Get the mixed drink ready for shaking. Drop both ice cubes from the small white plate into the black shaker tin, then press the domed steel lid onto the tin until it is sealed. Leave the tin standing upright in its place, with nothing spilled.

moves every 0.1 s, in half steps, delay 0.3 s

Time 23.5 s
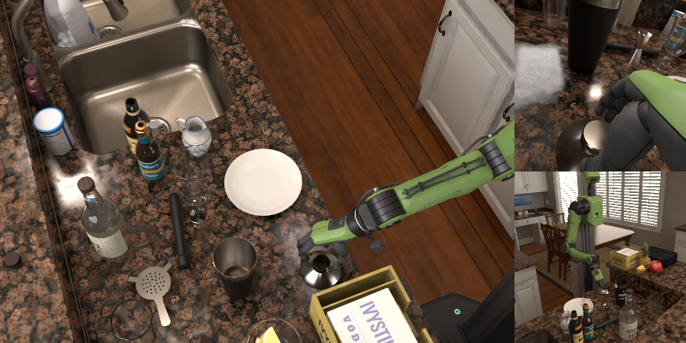C558 R537839403490595471403496523057t515511624i524583625m506583625r490540566e634788443

Rt500500499i500499500m500500499
Rt501513497i499495498m500495497r500500498
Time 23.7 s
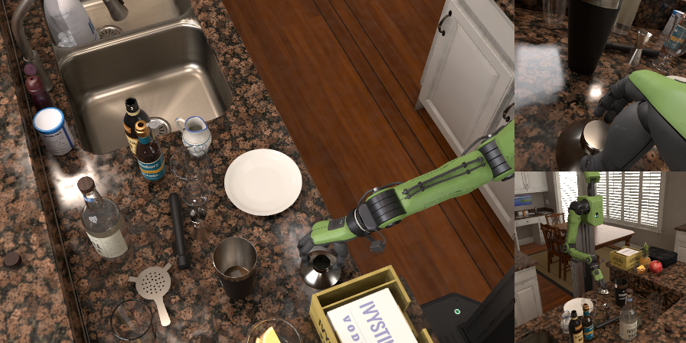C558 R537839403490595471403496523042t515518624i524575625m506575625r490540566e634788443

Rt502527492i498489496m500489495r500500497
Rt503533489i498485496m500485495r500500497
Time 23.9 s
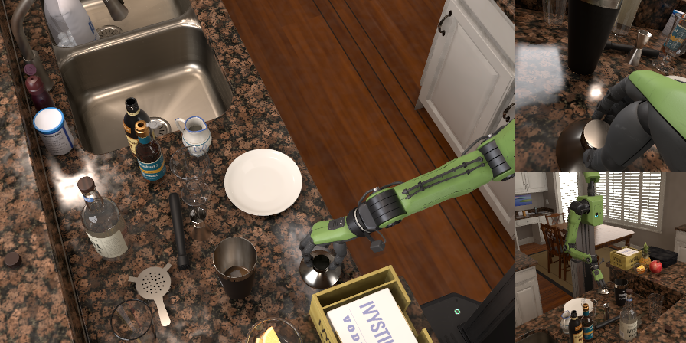C558 R537839403490595471403496523036t515520625i524571626m506572626r490540566e634788443

Rt503531490r500500497
R500496500t503533489i498483496m499482495r500500497
